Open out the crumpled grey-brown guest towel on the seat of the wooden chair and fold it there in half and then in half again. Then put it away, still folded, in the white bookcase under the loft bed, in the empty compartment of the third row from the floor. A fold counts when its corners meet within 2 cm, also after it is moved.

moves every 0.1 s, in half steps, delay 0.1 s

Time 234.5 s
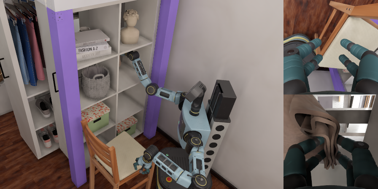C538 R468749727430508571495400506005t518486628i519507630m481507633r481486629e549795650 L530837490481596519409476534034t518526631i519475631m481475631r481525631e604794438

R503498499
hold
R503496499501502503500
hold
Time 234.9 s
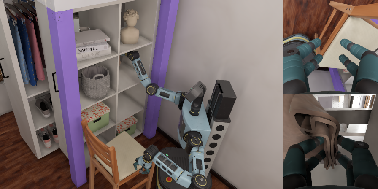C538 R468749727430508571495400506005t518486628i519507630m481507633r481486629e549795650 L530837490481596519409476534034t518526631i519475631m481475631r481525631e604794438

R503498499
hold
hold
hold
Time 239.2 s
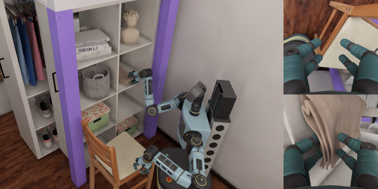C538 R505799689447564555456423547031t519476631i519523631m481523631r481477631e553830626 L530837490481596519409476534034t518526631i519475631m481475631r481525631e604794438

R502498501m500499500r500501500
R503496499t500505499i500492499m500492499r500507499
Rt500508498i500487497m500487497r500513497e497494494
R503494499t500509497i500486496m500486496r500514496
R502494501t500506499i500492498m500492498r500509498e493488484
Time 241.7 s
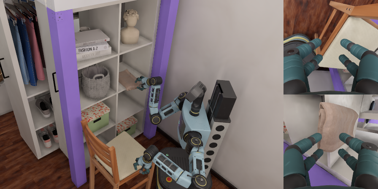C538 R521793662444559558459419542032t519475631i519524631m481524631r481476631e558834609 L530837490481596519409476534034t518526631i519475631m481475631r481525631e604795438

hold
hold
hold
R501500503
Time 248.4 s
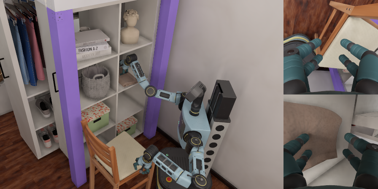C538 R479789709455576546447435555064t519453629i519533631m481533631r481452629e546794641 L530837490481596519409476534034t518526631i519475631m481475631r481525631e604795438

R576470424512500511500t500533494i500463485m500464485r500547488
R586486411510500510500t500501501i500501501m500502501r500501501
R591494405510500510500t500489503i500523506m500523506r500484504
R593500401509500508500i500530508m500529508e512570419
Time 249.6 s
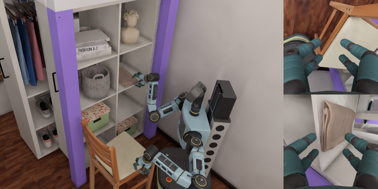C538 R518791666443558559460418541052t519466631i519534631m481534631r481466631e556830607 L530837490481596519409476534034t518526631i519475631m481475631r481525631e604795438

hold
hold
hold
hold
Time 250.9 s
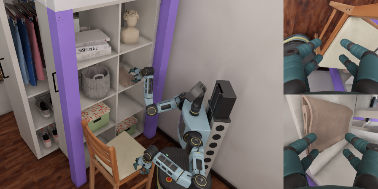C538 R506785681448563558458422546052t519466631i519534631m481534631r481466631e549821617 L530837490481596519409476534034t518526631i519475631m481475631r481525631e604795438

R424504597491504495500
R426514593491504495500
R434524582493504496500
R445532568495504497500
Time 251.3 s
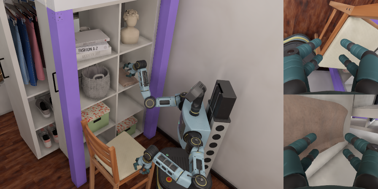C538 R492786697453569555456427552052t519466631i519534631m481534631r481466631e546809629 L530837490481596519409476534034t518526631i519475631m481475631r481525631e604795438

R461540549
R474544533
R484542521
R488534516
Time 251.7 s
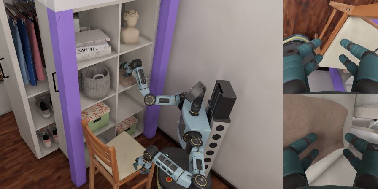C538 R487792704454570555456428554052t519466631i519534631m481534631r481466631e546809633 L530837490481596519409476534034t518526631i519475631m481475631r481525631e604795438

R487522515500498500500
R483514518500496500500
R477508524500492500500
R471506530500486500500r500499500
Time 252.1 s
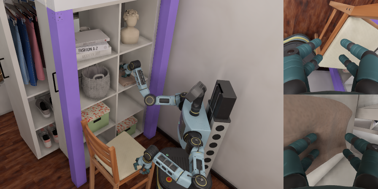C538 R485795706454570555455428553051t519466631i519534631m481534631r481467631e546810634 L530837490481596519409476534034t518526631i519475631m481475631r481525631e604795438

R467504534499482502500
R467504534499482502500r500498500
R470496531501484503500
R476490526502488501500r500497500
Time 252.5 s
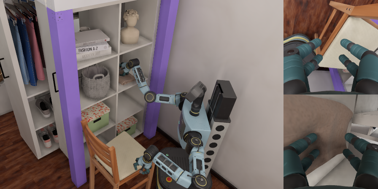C538 R480796711449570550450429550051t519467631i519534631m481534631r481467631e546806638 L530837490481596519409476534034t518526631i519475631m481475631r481525631e604795438

R485474519502492501500t500498500
R490460513
R495442509
R497432505r500500501
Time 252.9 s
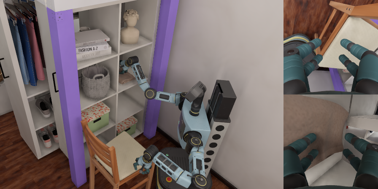C538 R477790714447570548448428547053t519465631i519534631m481534631r481465631e547799643 L530837490481596519409476534034t518526631i519475631m481475631r481525631e604795438

R499436502t500501500r500501500
R501446503
R502466501
hold
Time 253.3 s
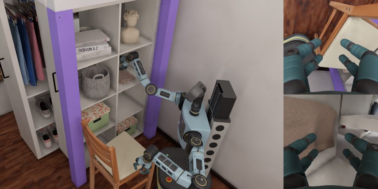C538 R476781714447570548448428547052t519466631i519534631m481534631r481466631e547791645 L530837490481596519409476534034t518526631i519475631m481475631r481525631e604795438

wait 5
R503498499
hold
hold
R513498485
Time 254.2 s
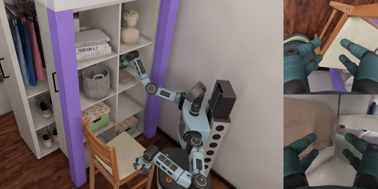C538 R476781714447570548449428547052t519466631i519534631m481534631r481466631e547791645 L530837490481596519409476534034t518526631i519475631m481475631r481525631e604795438

R529498470501502503500
R550500445502504504500
R567500428504504505500
R579502414504506505500
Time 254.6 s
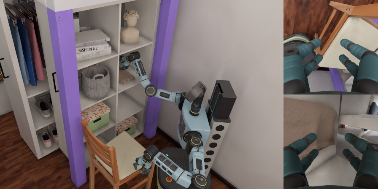C538 R480780710446569549450427547052t519466631i519534631m481534631r481466631e546795642 L530837490481596519409476534034t518526631i519475631m481475631r481525631e604795438

R586502406504506505500
R589502406504508505500
R588504403504506505500e507556416
R587510405504506505500e511546405
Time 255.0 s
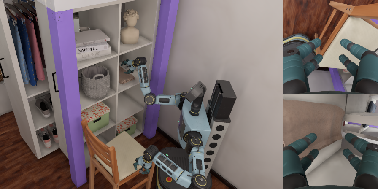C538 R492780696445565553454424546052t519466631i519534631m481534631r481466631e545807631 L530837490481596519409476534034t518526631i519475631m481475631r481525631e604795438

R583518407505504503500
R580528408503504502500
R577536410503504502500e532570444
R577540410502502504500
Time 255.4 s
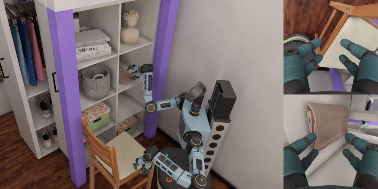C538 R505782681444561556457421544052t519466631i519534631m481534631r481466631e548816617 L530837490481596519409476534034t518526631i519475631m481475631r481525631e604794438

R572540414504502505500
R561536426
R549528443502500501500
R532518465500500500500
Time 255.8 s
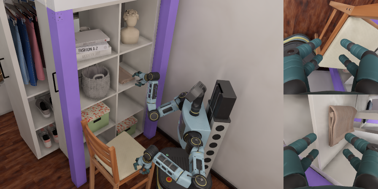C538 R518789666443557559460418542052t519466631i519534631m481534631r481466631e555829607 L530837490481596519409476534034t518526631i519475631m481475631r481525631e604795438

hold
hold
hold
hold
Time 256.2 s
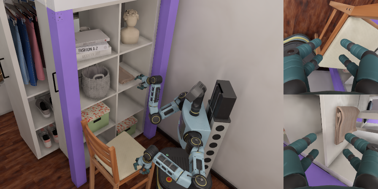C538 R520790662443557559460418542052t519466631i519534631m481534631r481466631e557831606 L530837490481596519409476534034t518526631i519475631m481475631r481525631e604795438

R502500501
hold
hold
hold
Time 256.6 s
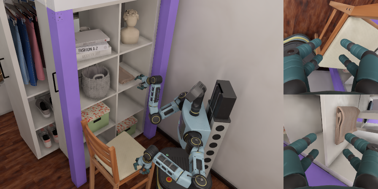C538 R520790662443558559460418542052t519466631i519534631m481534631r481466631e557831606 L530837490481596519409476534034t518526631i519475631m481475631r481525631e604795438

hold
hold
hold
hold
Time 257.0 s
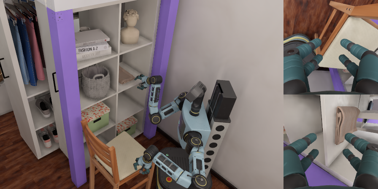C538 R520791662443558559460418542052t519466631i519534631m481534631r481466631e557831606 L530837490481596519409476534034t518526631i519475631m481475631r481525631e604795438

done
